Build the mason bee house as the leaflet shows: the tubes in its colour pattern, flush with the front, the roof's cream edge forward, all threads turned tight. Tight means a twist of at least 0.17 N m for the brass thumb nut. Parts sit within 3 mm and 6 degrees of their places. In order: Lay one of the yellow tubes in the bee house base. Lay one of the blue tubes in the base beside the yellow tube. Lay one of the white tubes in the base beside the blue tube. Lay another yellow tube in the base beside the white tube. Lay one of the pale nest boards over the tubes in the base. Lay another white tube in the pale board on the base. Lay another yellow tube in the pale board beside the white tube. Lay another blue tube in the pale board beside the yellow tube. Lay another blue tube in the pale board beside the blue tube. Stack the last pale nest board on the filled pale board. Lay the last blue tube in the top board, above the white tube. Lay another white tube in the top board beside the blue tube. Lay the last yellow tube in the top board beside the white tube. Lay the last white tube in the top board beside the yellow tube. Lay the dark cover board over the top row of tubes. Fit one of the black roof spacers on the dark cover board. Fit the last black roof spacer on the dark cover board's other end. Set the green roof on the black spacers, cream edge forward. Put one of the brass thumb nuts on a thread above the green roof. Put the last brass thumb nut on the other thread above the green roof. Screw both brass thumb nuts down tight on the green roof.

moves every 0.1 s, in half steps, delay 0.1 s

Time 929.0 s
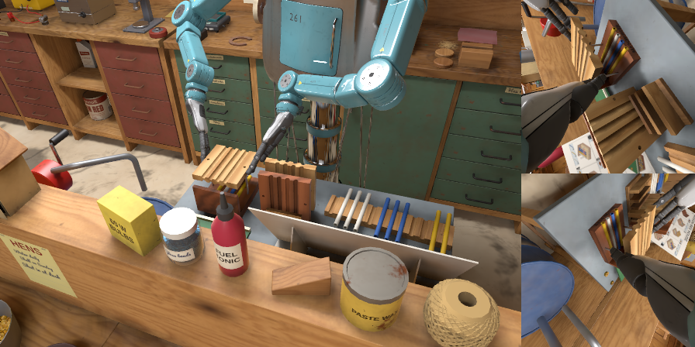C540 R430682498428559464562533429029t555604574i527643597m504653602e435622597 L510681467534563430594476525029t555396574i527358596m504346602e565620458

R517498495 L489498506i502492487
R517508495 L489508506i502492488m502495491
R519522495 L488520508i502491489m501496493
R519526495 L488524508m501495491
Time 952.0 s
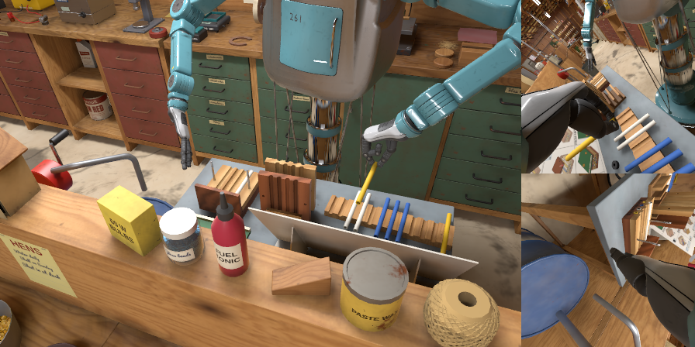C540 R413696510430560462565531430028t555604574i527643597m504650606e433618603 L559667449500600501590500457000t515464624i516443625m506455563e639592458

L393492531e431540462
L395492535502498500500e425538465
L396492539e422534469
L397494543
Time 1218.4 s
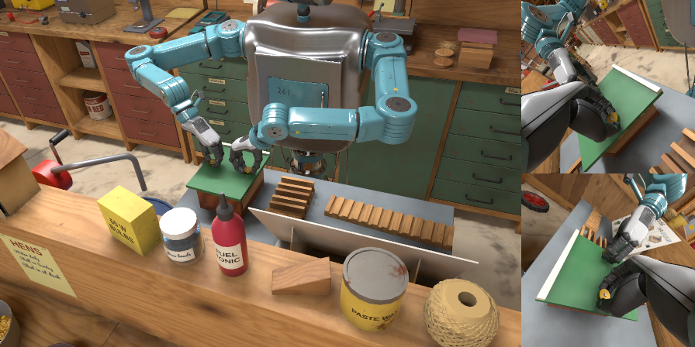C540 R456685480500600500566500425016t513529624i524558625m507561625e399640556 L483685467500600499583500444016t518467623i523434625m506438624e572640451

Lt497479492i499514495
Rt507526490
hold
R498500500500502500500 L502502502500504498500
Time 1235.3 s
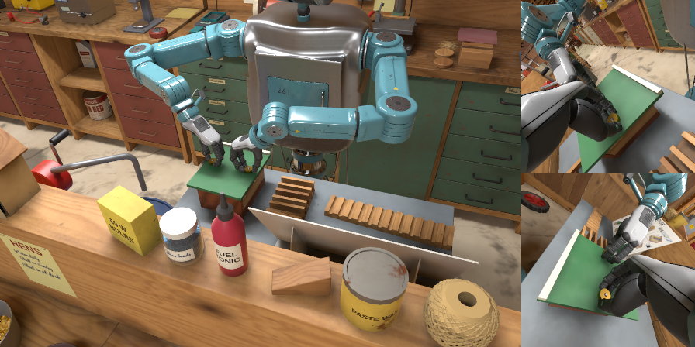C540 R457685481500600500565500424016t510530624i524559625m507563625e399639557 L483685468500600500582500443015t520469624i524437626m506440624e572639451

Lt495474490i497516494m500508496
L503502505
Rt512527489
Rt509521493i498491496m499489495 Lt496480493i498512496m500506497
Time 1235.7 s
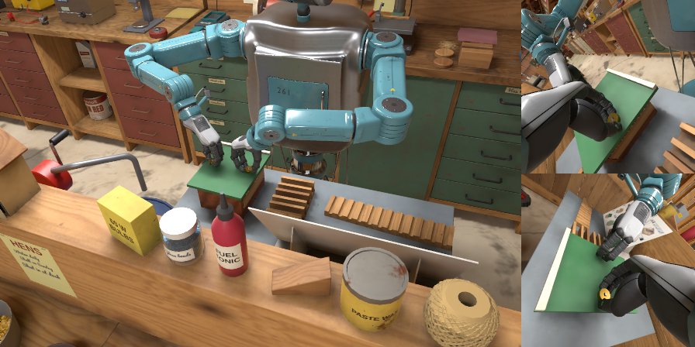C540 R457685481501600499559499419016t510530624i524559625m507562625e399639558 L483685468499600500578500438015t519469624i524437626m506440624e571639451

Rt503507499i499497499m500496499 L502502502500500498500t498493498i500504499m500502499
R498500500502498500500t499499500i499500500m500501500 Lt500501500i500499500m500499500
Rt499499500i500501500 Lt500501500i500499500
Rt500498500i500501500m500502500 Lt500502500i500498500m500498500
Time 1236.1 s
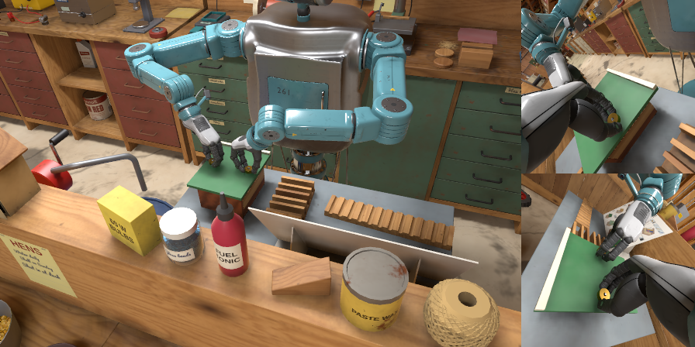C540 R457685481501600500560500420019t510529624i524561626m507564626e399639557 L483685469500600500578500438018t520470624i524436626m506439625e571639451

Rt500498500i500502500m500502500 Lt500502500i500498500m500498500
Rt501495500i500506500m500505500 Lt499504500i500495500m500495500
Rt503497500i499507499m500506499 Lt497504500i500495500m501494500
Rt504499500i499507499m500504499 L500502500500498500500t496504500i500495500
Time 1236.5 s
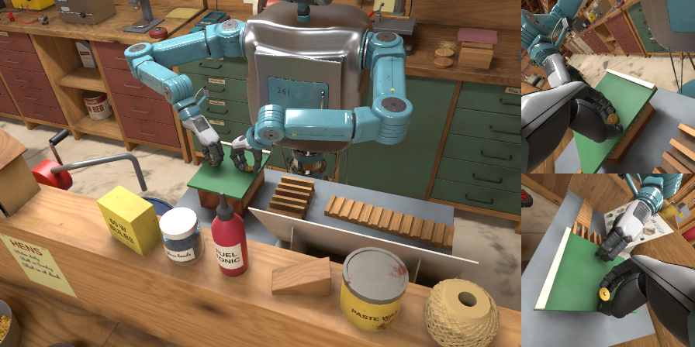C540 R456685481500600500560500420028t511525624i524566625m507568625e399639557 L483685469500600500578500438026t519474624i524433625m506434625e571639451

Ri500503500m500501500 Lt495503500i500496500
Rt503501500i500500501 Lt495502500
Rt502498500i500501500m500501500 L500502498t496505500i500496500m500498501
Ri500501500 Lt497505500
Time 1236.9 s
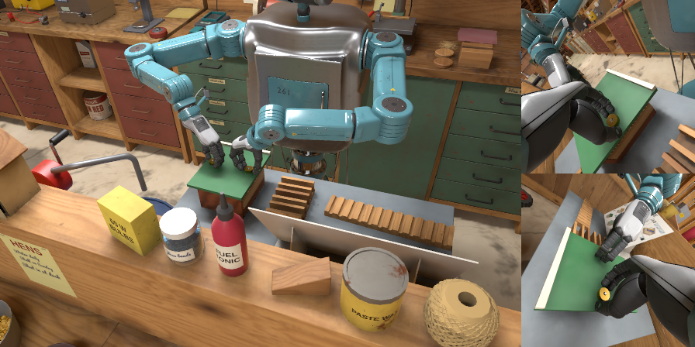C540 R456685481500600500560500420029t515525624i524569626m507569625e399639557 L483685469500600500579500438031t515476624i524429625m507431625e571639451

R500498498500498500500t500497500i500502500m500502500 L500500498500498500500t498507500i500495500m500496500
R500486500t500495500i500505500m500505500 L500488500t500505500i500493500m500494500
R500470502t500495500 L500472500t502502500i500496500m500493500
R497456508 L508456503i500500501m500497500
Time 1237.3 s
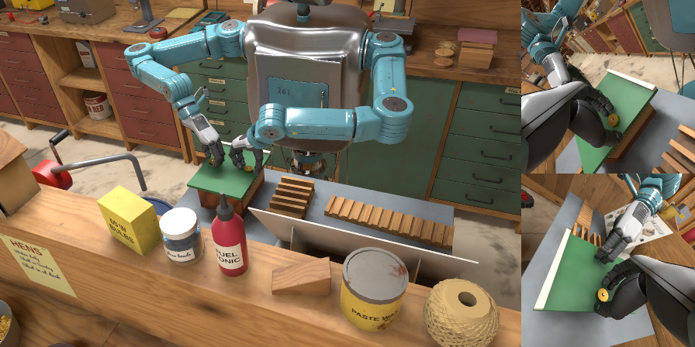C540 R456682481500600500561500421039t515520624i524574625m507574625e399638557 L483682469500600500579500439044t513482624i524422625m507425625e571638451

R493448515i500502500m500502500 L517446507t502502500i500499500m500497500e515466494
R487438530t500493500i500507500m500507500e493468531 L531436511t501508500i500494500m500492500
R480432543t500489500i500511500m500510500 L542430513t500510500i500491500m500491500
R478430547i500509500 L548430516i500493500
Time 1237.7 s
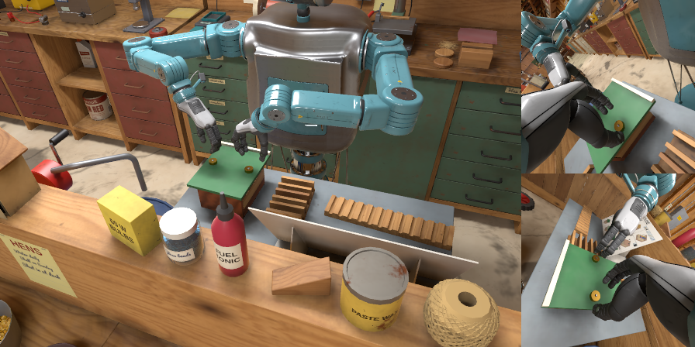C540 R454669487500600500561500420052t515514624i524580625m507580625e397632563 L489669471500600500579500439055t515488624i524418626m507418625e577630450

R480436543 L546436516t500504500
R484452532 L535452510
R490468521 L521470508m500499500
R494484509 L510484504
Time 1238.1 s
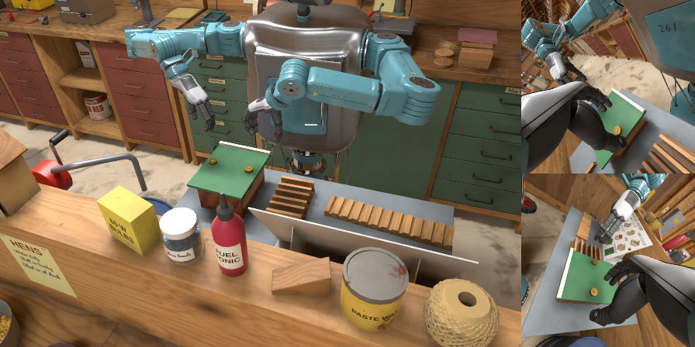C540 R450658494500600500561500421062t515508624i524585625m507585625e397629570 L497658473500600500579500439062t515492624i524414625m507415625e583626450

hold
hold
hold
hold
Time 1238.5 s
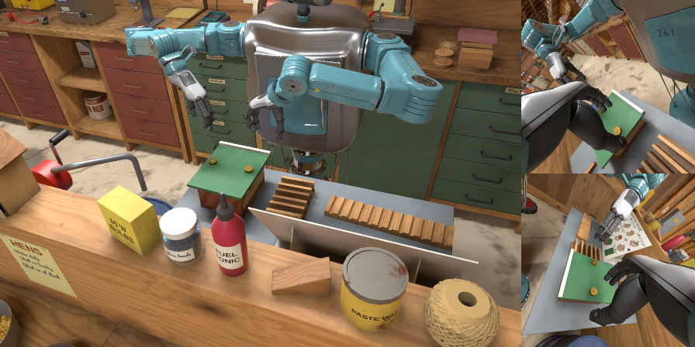C540 R450657494500600500561500421062t515508624i524585625m507585625e397629571 L497658474500600500579500439063t515492624i524414625m507415625e584625450

hold
hold
hold
hold
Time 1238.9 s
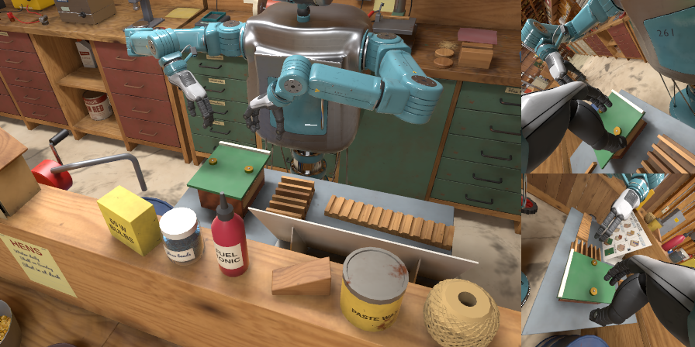C540 R450657494500600500561500421062t515508624i524585625m507585625e397629571 L497658474500600500579500439063t515492624i524414625m507415625e584625450

hold
hold
hold
hold
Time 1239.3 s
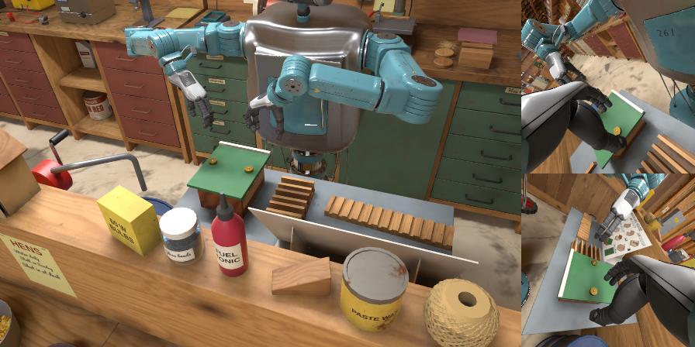C540 R450657494500600500561500421062t515508624i524585625m507585625e397629571 L497658474500600500579500439063t515492624i524414625m507415625e584625450

done
